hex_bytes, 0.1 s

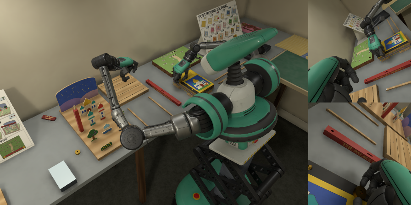R 157 960 1212, 1 100 0, -83 1 -56, 11, tips 18 29 106, 17 67 108, 6 43 74, -10 40 66, -21 39 60. L -113 730 968, 16 96 21, -56 26 -79, 17, tips 17 -24 106, 17 -69 108, 7 -43 74, -10 -40 66, -21 -39 59. Base. Camera 992, 0 68 73, 100 0 0

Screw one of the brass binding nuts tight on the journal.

8007F9804804807A27E798008008008057EE7FB800800800800800800800800800800800800800800800D2B800800800800800800800800800800800800800800800800800800
